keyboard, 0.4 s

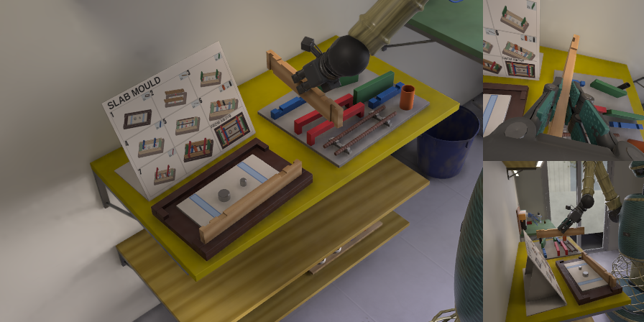R 90 944 1294, -36 70 61, 86 1 51, 15. Base. Camera 1141, -5 68 73, 100 7 0

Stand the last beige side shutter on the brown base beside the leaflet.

> a22 f4 s36 q18 x15
